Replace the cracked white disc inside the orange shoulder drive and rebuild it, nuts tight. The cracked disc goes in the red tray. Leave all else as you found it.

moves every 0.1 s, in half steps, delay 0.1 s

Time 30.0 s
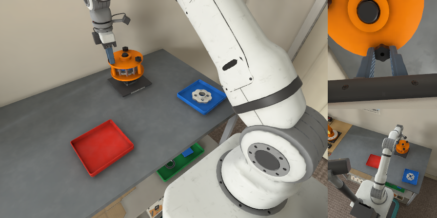C546 R445600414500600501554501416023e503503351

R500500500500374500500
R500500500500374500500
R500498500500374500500
R500498500500376500500
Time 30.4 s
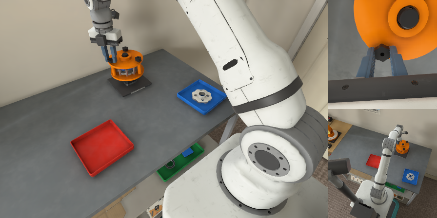C546 R445600414500600500600500497023e503503351

R498498502500376500500
R498498502500376500500
R498498502500374500500
R498498500500374500500
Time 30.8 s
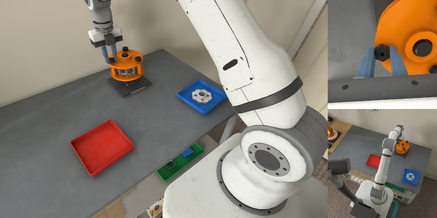C546 R445600414500600500567500574023e503503352

R498498500500376500500
R498498500500376500500
R498498500500376500500
R498498500500374500500
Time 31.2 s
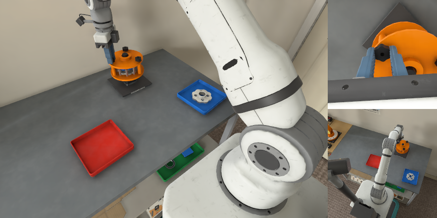C546 R445600414500600500488500599023e503503352

R498498500500374500500
R498498500500374500500
R498498498500376500500
R498498498500376500500
